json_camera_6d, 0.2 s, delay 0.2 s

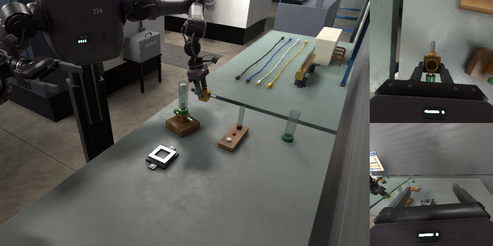R -335 -127 760, 97 22 -13, -24 57 -78, 110. L 80 -132 1195, 23 88 42, -48 48 -73, 40. Base. Camera 628, 2 -83 -56
{"right": {"position": [-0.335, -0.127, 0.760], "rotation": [0.102, -0.787, -0.608, -0.235, 0.575, -0.784], "gripper": 0.110}, "left": {"position": [0.080, -0.132, 1.195], "rotation": [0.844, 0.036, -0.535, -0.485, 0.479, -0.732], "gripper": 0.040}, "base": [0.000, 0.000, 0.000]}

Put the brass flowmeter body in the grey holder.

{"right": {"position": [-0.335, -0.126, 0.759], "rotation": [0.101, -0.787, -0.608, -0.235, 0.575, -0.783], "gripper": 0.110}, "left": {"position": [0.095, -0.144, 1.161], "rotation": [0.838, 0.036, -0.545, -0.493, 0.479, -0.726], "gripper": 0.030}, "base": [0.000, 0.000, 0.000]}
